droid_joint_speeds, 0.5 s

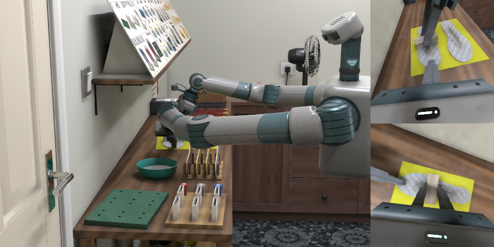R joints 76 44 -63 70 76 -77 -5, 811 -380 847, 39 18 -90, 45 -89 1, 33. L joints 80 -4 -84 51 102 -42 -32, 765 -276 835, 20 -75 -63, -97 -26 -1, 0. Torso joints 565. Base. Camera -57 1879 1446, 33 -92 -22, -94 -34 -1

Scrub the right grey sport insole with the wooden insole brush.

[-0.02, 0.00, -0.01, 0.15, -0.04, -0.01, 0.15, 1.00, 0.00, 0.00, 0.00, 0.00, 0.00, 0.00, 0.00, 1.00, 0.000, 0.000, 0.000, 0.000]
